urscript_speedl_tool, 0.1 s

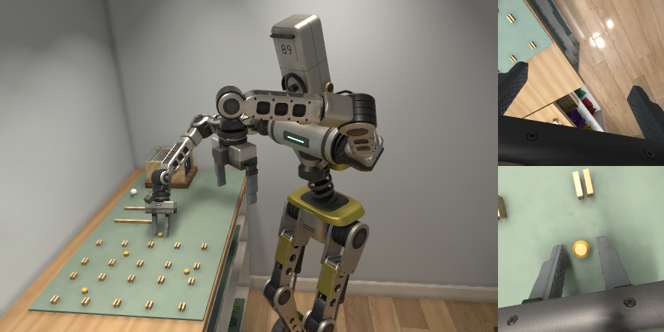R -372 835 1266, -5 91 -42, -99 0 12, 34. L -49 429 821, 0 100 0, 62 0 -78, 110. Base. Camera 860, -2 41 91, 100 4 0

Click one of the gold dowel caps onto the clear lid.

speedl(in_tool([0.000, 0.000, 0.000, 0.00, 0.00, 0.00]), a=5) # right
rq_move(254) # right
speedl(in_tool([0.000, 0.000, 0.000, 0.00, 0.00, 0.00]), a=5) # left
rq_move(0) # left
set_base([0.000, 0.000, 0.00])
